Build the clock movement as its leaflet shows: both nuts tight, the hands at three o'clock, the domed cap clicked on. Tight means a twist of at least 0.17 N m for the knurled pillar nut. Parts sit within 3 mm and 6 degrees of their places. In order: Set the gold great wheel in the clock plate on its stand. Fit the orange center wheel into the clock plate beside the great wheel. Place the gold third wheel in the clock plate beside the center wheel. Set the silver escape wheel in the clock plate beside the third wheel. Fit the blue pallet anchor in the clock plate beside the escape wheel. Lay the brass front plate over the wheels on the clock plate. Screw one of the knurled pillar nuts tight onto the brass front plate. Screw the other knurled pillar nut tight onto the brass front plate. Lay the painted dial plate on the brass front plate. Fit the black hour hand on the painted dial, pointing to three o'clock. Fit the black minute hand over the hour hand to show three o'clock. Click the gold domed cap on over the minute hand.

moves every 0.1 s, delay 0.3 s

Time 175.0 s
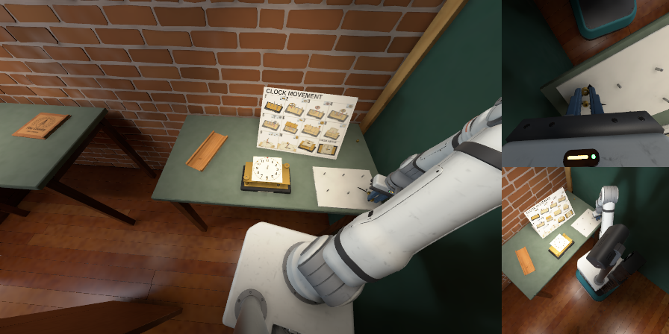C556 R623663319501600500408501540014e584526287

R452485513500464500500
R453486513500465501500
R451487513500467501500
R448486513500468501500
R446486514500466501500
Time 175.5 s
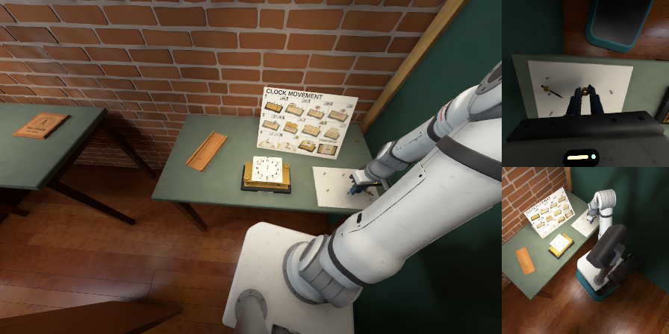C556 R604656325501600500401501487014e572521285

R446487515500464501500
R446487515500463501500
R445487515500464501500
R445487515500464502500
R446488515500465502500
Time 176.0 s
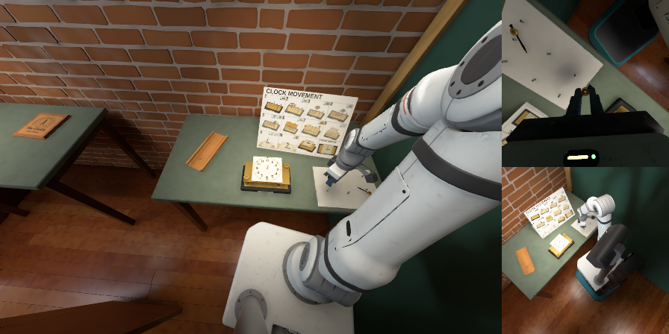C556 R577649331501600500426501433014e557517280

R448489514500466501500
R450490514500467501500
R450491515500466501500
R449492515500465501500
R450493514500464501500
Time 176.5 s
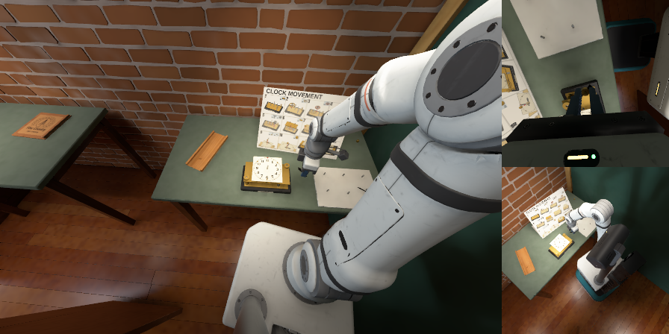C556 R550643338501600500478500402014e547515277

R453494513500465501500
R461498511499468501500
R469503510499472501500
R477509508500478501500
R484514505500483501500
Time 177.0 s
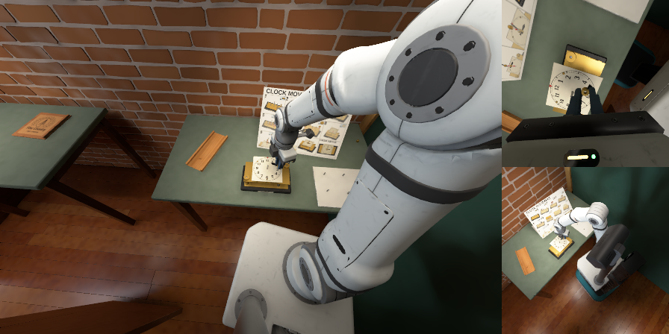C556 R524639345501600500543499410014e540516280

R491515502500490501500
R497513501
R500508500
hold
hold
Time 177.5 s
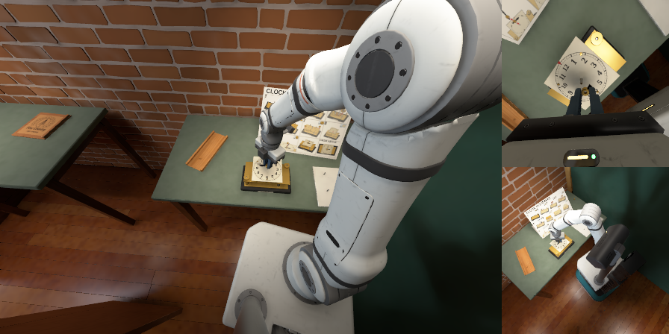C556 R517645347500600499565499424014e536518286

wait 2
R500500501500497500500
R501500503501493500500
R501500505501489500500
R502500505501488500500
R501500505500488500500
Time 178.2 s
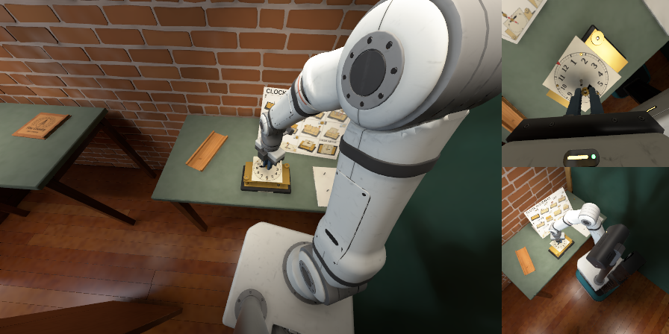C556 R517646348500600500567500425014e536519288

R502500505500488500500
R501501504500491500500
R501503502
R500505501
R500506500
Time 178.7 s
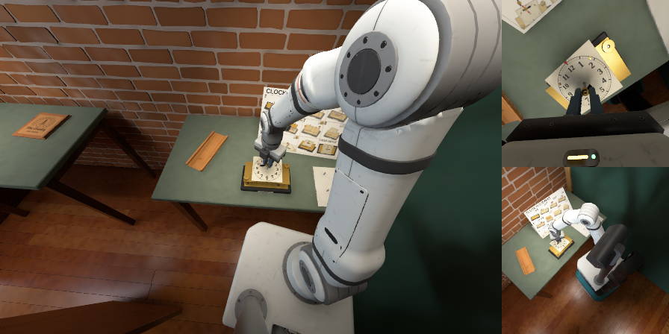C556 R518646350500600500579500439014e536520289

R500506500
R500505500500499500500
R500505500
R500506500
R500506500
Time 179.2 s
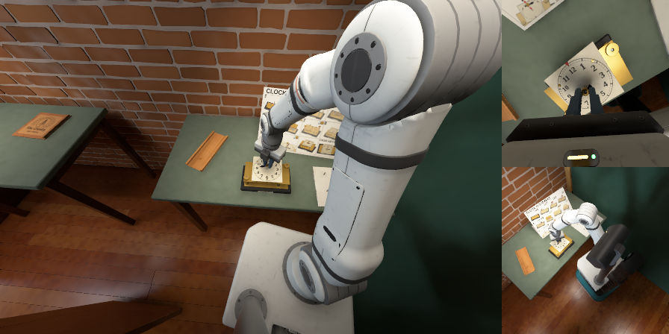C556 R518649351500600501581500442014e535520292

R500506500
R500505500
R500505500
R500504500
hold
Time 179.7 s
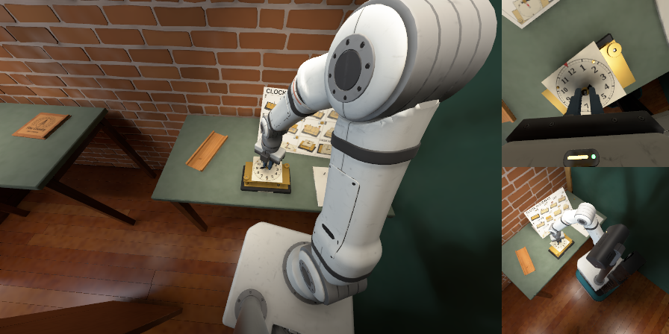C556 R518652351500600501582500443014e534521294

hold
R500500500
hold
R500500500500500500516
hold
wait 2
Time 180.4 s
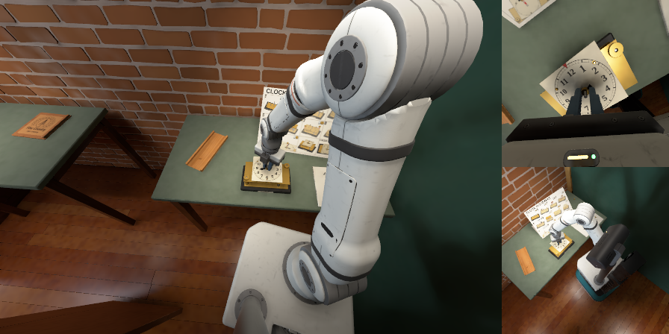C556 R518654351500600501582500443014e534522295

hold
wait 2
R500497500
R500493500
R500487500
R500484500
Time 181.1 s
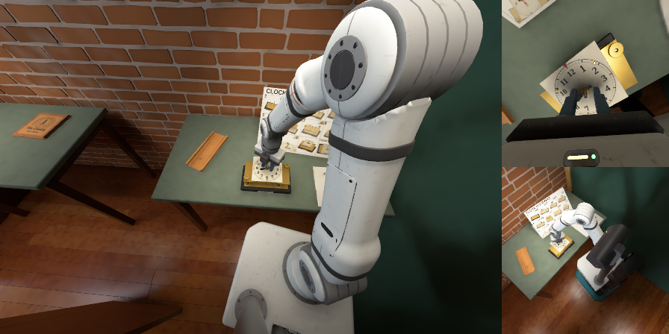C556 R518653351500600501582500443030e534522295

R500485500
R500490500
R500495500
hold
hold
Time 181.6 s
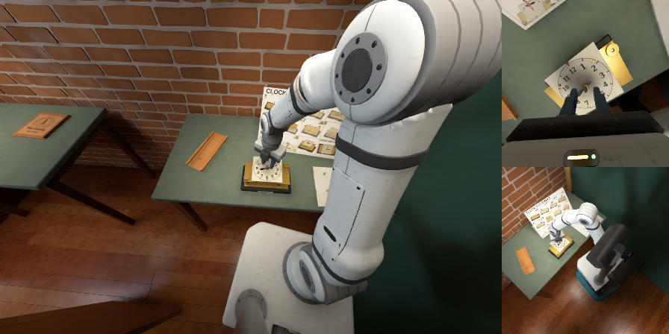C556 R518647351500600501582500443030e535520290

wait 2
R500500500500502500500
R500501500500505500500
R500502500500510500500
R500503500500515500500
R500505500500520500500
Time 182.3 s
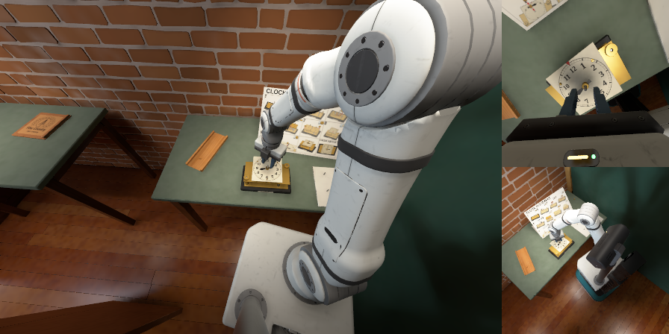C556 R518646351500600501581500442030e536520290

R500506500500524500500
R500507499500529501500
R500507499500531501500
R500506500500528500500
R500505500500524500500
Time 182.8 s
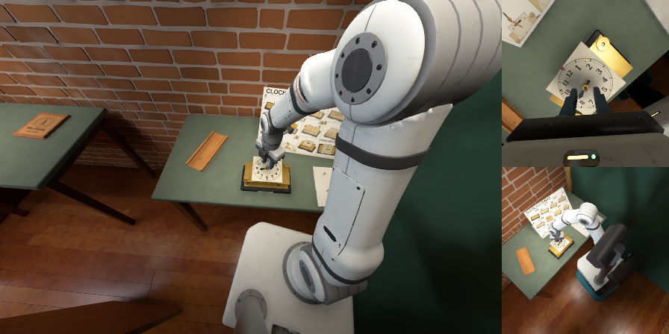C556 R518648351500600501562500422030e535520291

R500504500500518500500
R500505499500513500500
R500508500500507500500
R500510500500502500470
R500507500
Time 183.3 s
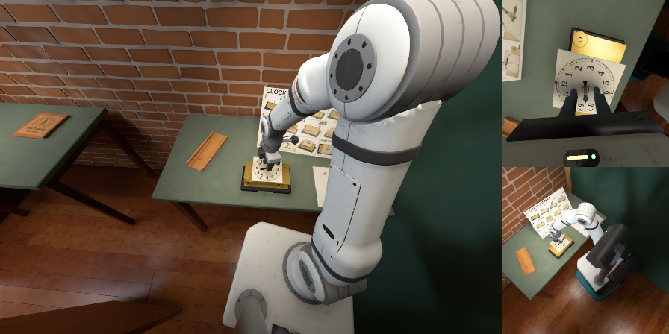C556 R518651351499600501521501402030e535521293

hold
R500500500500500500500
hold
hold
hold
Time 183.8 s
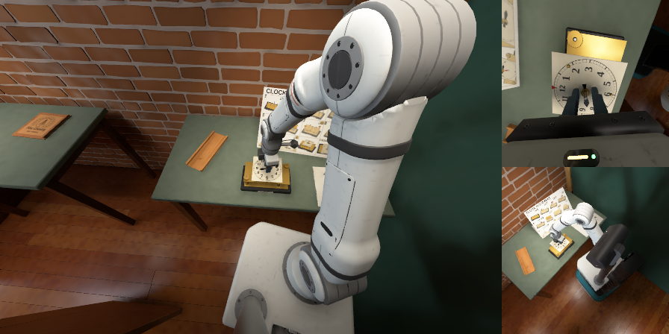C556 R518655351499600501516501401019e534522296

R500500500500502500500
R500500500500505500500
R500500500500509500500
R500500500500513500500
R500500500500519500500
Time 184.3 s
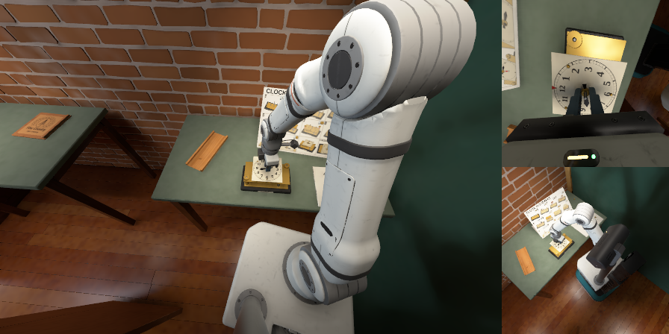C556 R518655351499600500514501401014e534522296

R500500500500524500500
R500500500500529500500
R500499500499533500500
R500499500499538500500
R500500500500542500500
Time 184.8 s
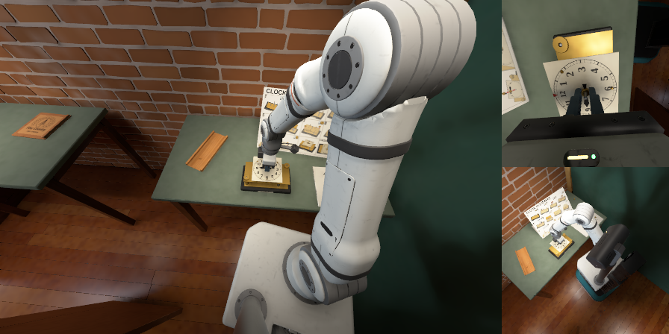C556 R518655351499600501483501401014e534522296

R500500499500545500500
R500500499500546500500
R500499500500546500500
R500499500499546500500
R500499500499546500500
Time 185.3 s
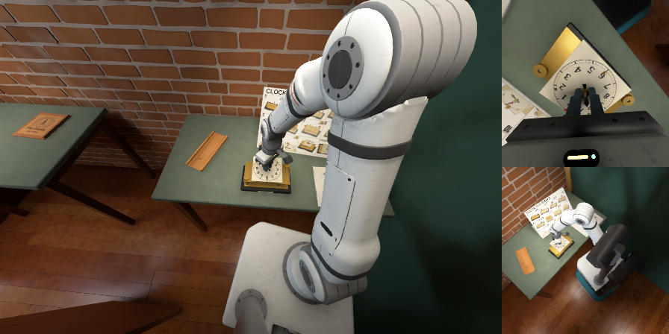C556 R518655351499600501423500436014e534522296

R500500500500546500500
R500500500500546500500
R500500499500546500500
R500500500499546500500
R500500500500546500500
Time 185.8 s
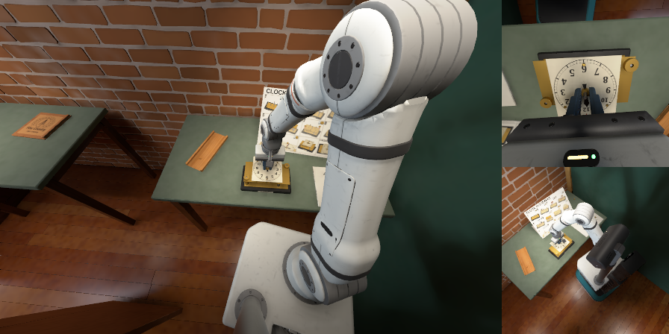C556 R518655351499600501402499519014e534522296

R500500500500545500500
R499500499500544500500
R499500500500541500500
R499500500500538500500
R499499500500532500500
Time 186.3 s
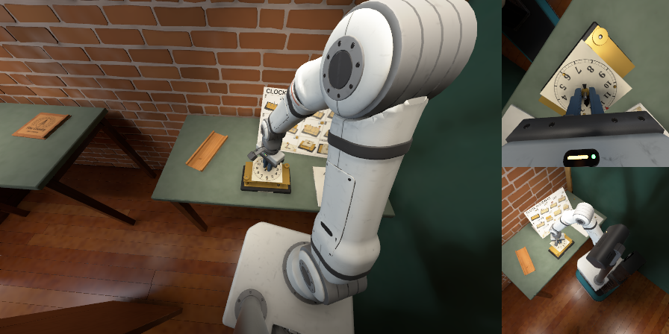C556 R518655351499600501445499583014e534522296

R499499500500527500500
R499499500500522500500
R499500500500517501500
R499500500500511501500
R499500500500507500500
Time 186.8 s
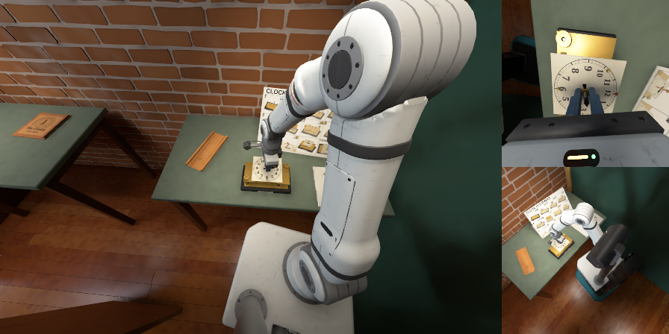C556 R518655351500600500492500600014e534522296

R499500500500504500500
hold
hold
R500500500500499500515
R500499500
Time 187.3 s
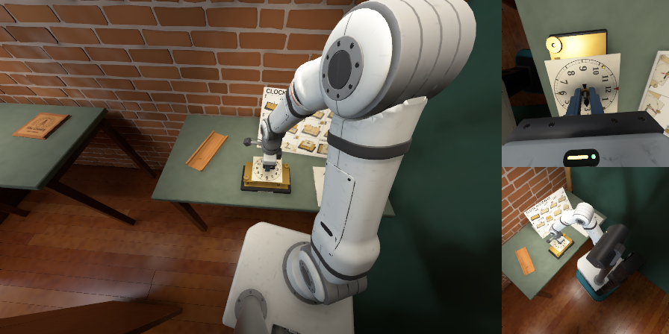C556 R518655351500600500508500600014e534522296

R500494500
R500488500
R501479500500498501500
R504475499500495501500
R512476498500489500500
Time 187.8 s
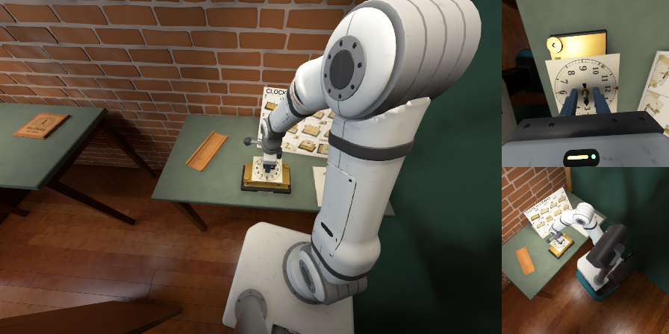C557 R518653351500600500508500600029e534522295

R522482496500483500500
R532490495500478500500
R539496493500474500500
R547501492500471500500
R553504491500469500500
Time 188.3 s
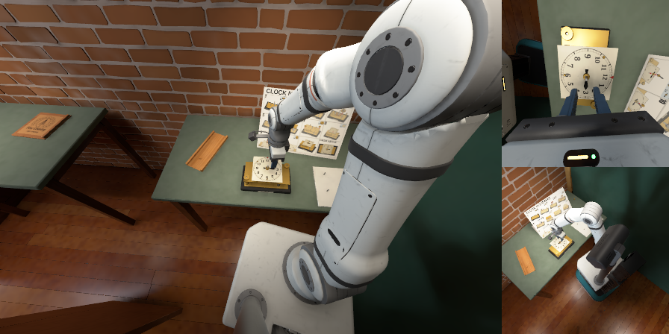C556 R524643350499600500490499599029e538518287

R555506491500470499500
R553506491500471499500
R553507491500472499500
R556508490500472500500
R557510490500471500500
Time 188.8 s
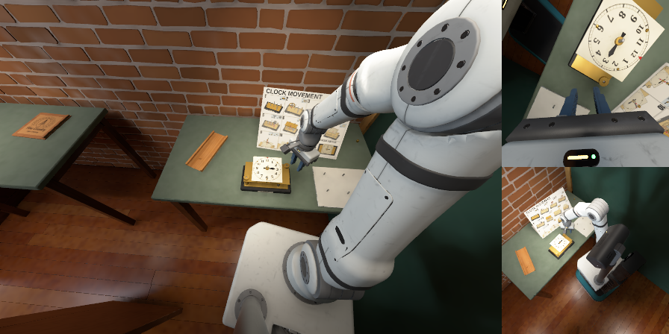C556 R549644346499600500443499582029e546517283

R557511490500470499500
R558511491500470499500
R558511491500470499500
R558511491500471499500
R557512490500472499500
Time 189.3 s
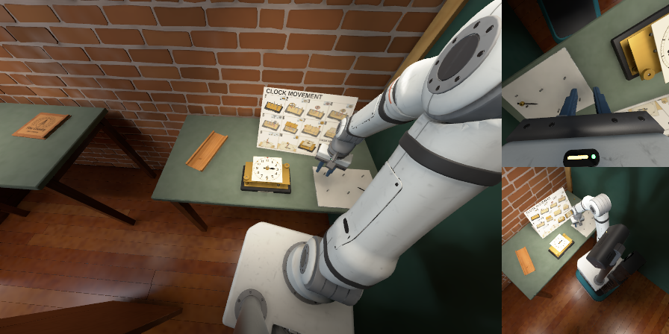C556 R580649340499600500408499540029e559519286

R554512491501473500500
R551513492501472500500
R552514492500470499500
R553515492500469499500
R549515492500470499500
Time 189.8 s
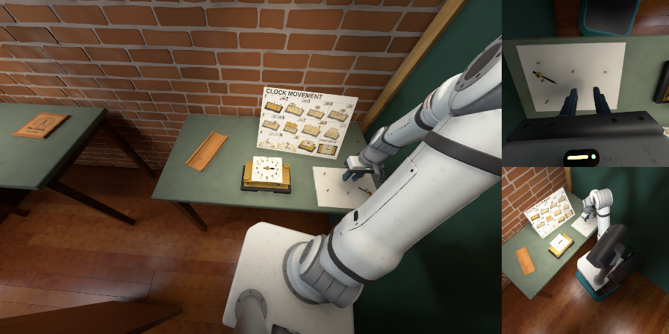C556 R607655336498600500400498491029e573523290

R541516493501472499500
R532518495500477499500
R526519497500482499500
R517517498500488499500
R507513499500493500500
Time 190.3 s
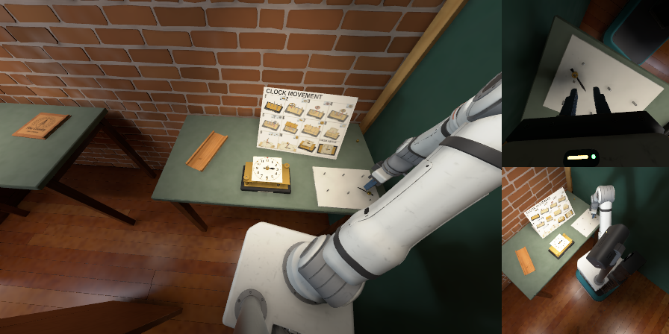C556 R628662332499600500415499448029e586529293

R501507499
hold
hold
hold
hold
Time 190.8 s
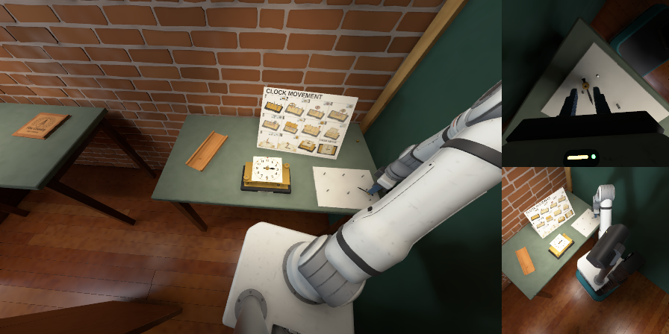C557 R634668331499600500423499436029e593535295

R501503500501501499500
R501507499501503499500
R500512498
R500514498
R500513499
R500510500
R500506500
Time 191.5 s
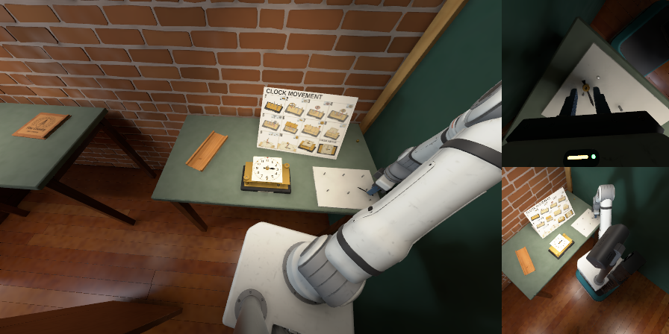C556 R634672331500600500422500438029e595537297

hold
hold
R500499500500500500470
hold
hold
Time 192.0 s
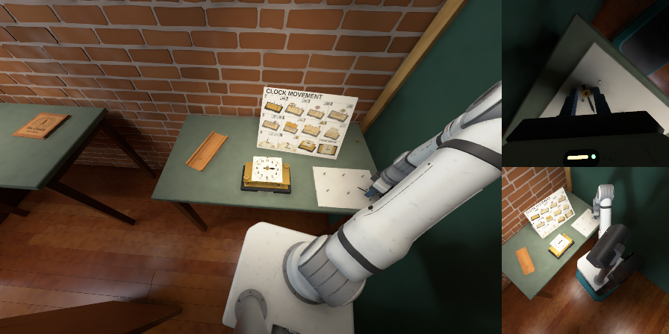C556 R634675331500600500422500438029e597538298

hold
hold
hold
R500499500
R500495500
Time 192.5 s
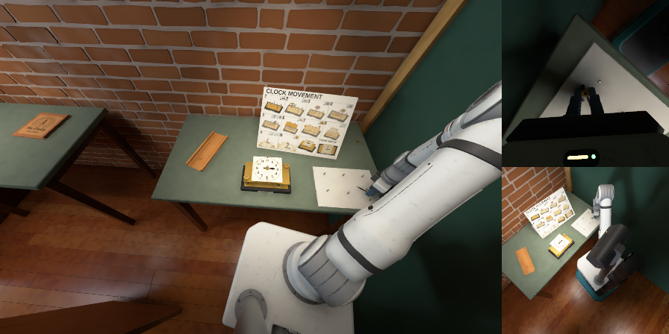C556 R634675331500600500422500438014e597538298

R499489500500501500500
R496481500500502500500
R491476501500504500500
R477474504500507500500
R462475508500511500500
R451478510500513500500
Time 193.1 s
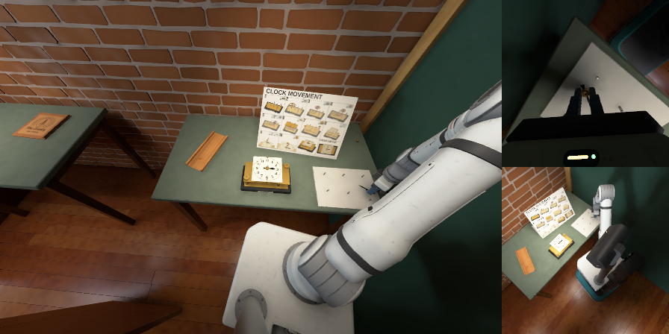C556 R633670331500600501421500439014e594536296

R446482510500514501500
R445484510500514501500
R444485511500514501500
R443485511500513500500
R443486511500512501500
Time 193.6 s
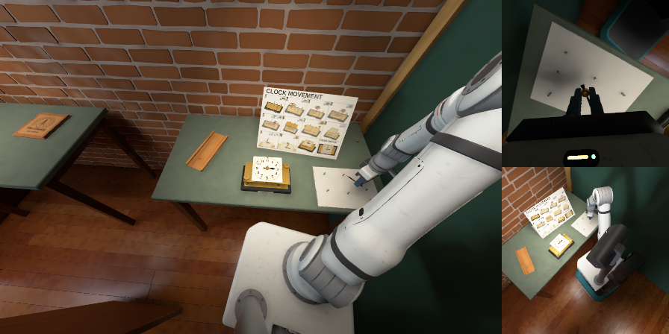C556 R612659335500600501410501457014e579526292

R443487511500512501500
R443488512500512501500
R443489512500513501500
R443488512500513501500
R443488511500513501500
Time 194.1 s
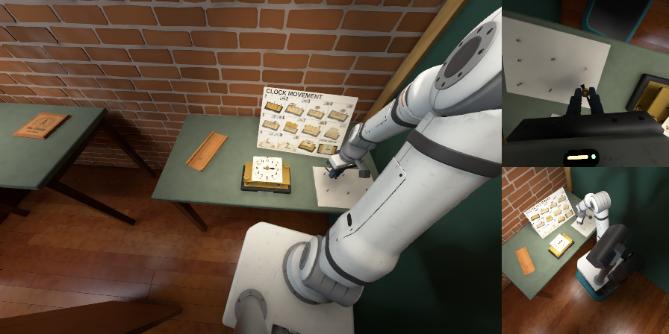C556 R584652340501600501403501478014e562520289

R443489511500513501500
R443490512500513501500
R443490513500513501500
R442491512500514500500
R442492512500514500500
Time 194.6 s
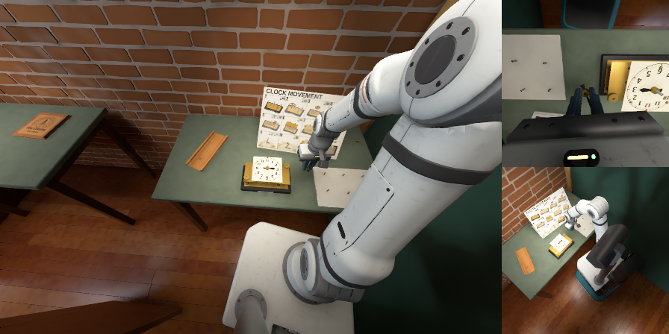C556 R555646346501600500400501500014e550518285

R445494512500515501500
R450497511500515501500
R461502508500511501500
R472506506500506501500
R486510504501503501500
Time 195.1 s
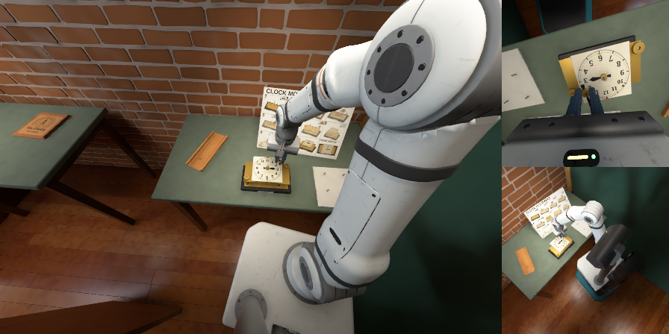C556 R525642352501600500404501527014e539518287

R495511502
R500508500
hold
hold
hold
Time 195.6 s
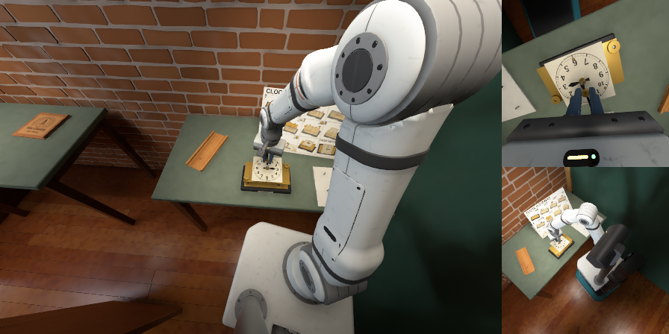C556 R517646353500600501406500533014e535520291

hold
R500500499
R501501497
R501501496
R501502495499500500500
R501502495
R502502495
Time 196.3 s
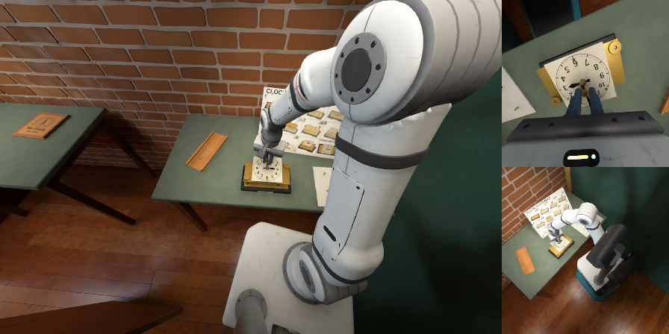C556 R518647353500600501406500533014e535520291

R501502497
R501504498
R500506500
R500506500
R500506500
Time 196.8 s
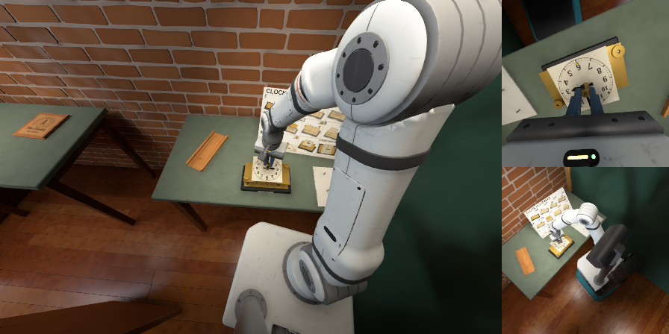C556 R518648351500600500406500533014e535520291

R500506500
R500505500
R500505500
R500504499
hold
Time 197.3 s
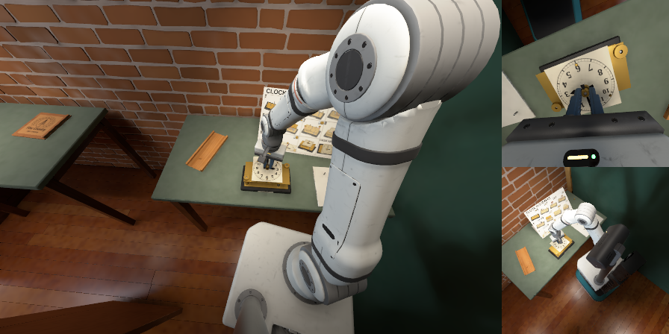C556 R518651351500600500406500533014e535521293

R500501500
R500500500
hold
R500499500500500500516
hold
R500500500
hold
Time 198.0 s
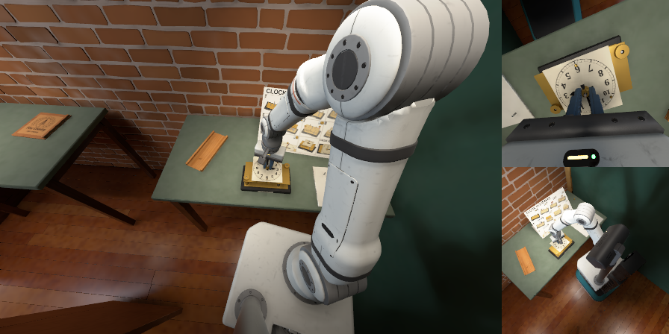C556 R518652351500600500406500533014e534522294

R500499500
R500495500
R500488500
R502477500
R505468500
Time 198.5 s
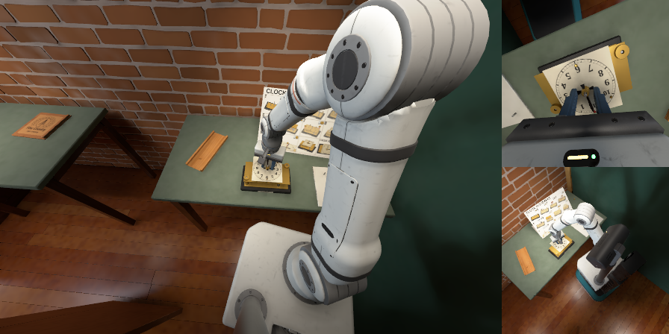C556 R518652351500600500406500533030e534522294

R515466498500499500500
R527469497
R541479497500498500500
R551489496
R556499495
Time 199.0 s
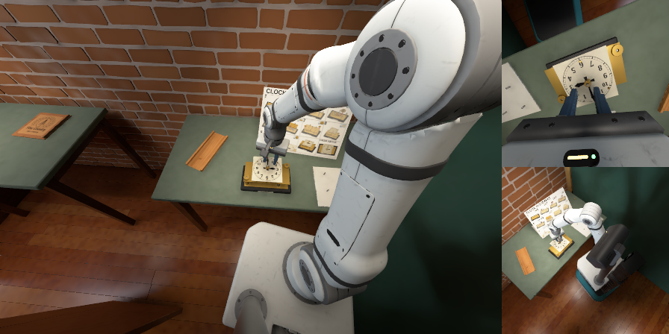C556 R522639350500600500405500532030e539517283

R557505495500499500500
R557510496500498500500
R557511498
R557512500500499499500
R556512501500499499500
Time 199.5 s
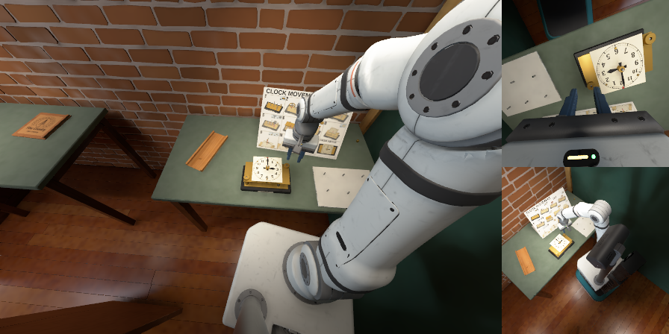C556 R548636348499600500405499530030e547516279

R556513504500498499500
R556513507
R556514510500499499500
R556515511500499499500
R556515512
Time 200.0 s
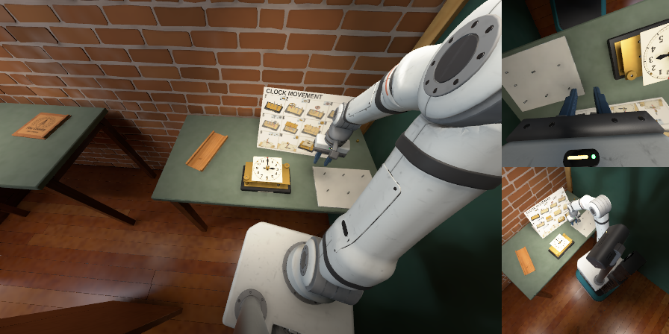C556 R573641349499600500404499528030e555518285

R556515513500499499500
R555515514500498499500
R554515515
R551515521
R547515529500499499500
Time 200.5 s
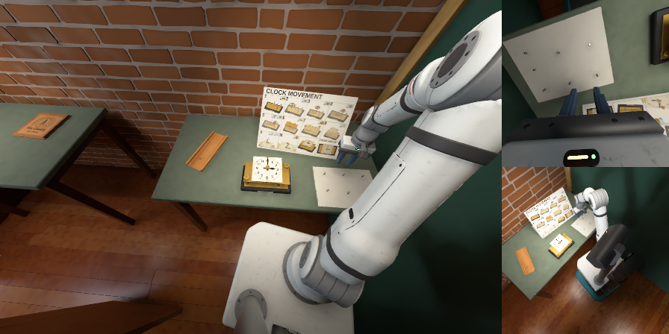C556 R601648354499600500404499527030e569525296

R542516537500498499500
R537516542
R532515546501499500500
R529514548501499500500
R526514550500498500500
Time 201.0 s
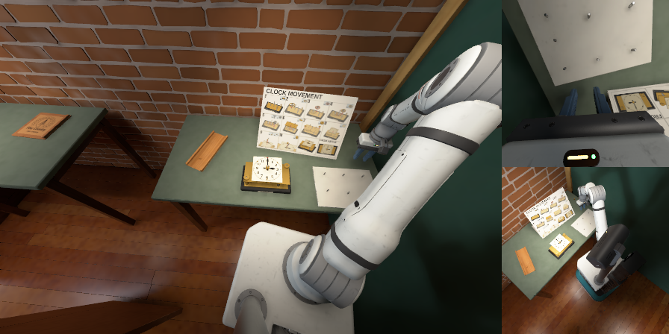C556 R626655366500600500403500524030e584538308

R524514551500498499500
R523515551501498499500
R523514550
R520512544501499500500
R516511537
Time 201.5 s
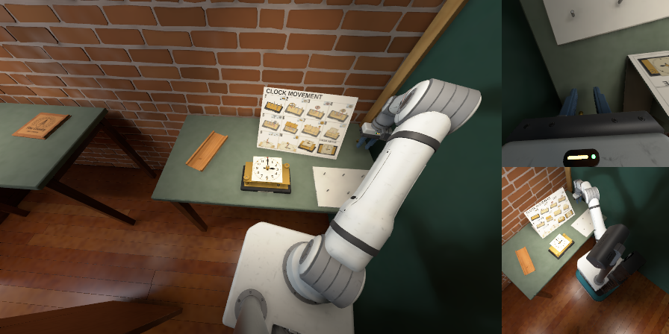C556 R641662390499600499402499521030e594559324

R511508524
R506506514
R502503506
hold
R500500500
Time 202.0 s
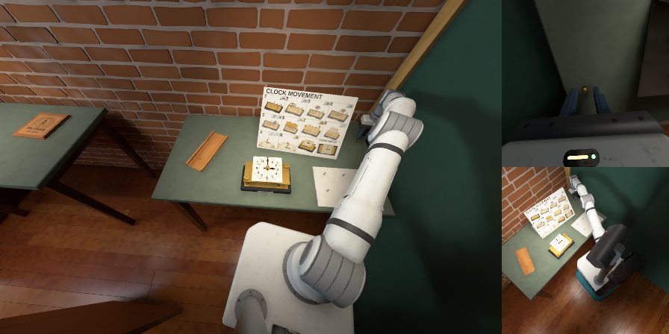C557 R650668410499600500402499520030e600587335

hold
hold
hold
R500504500
R501509500
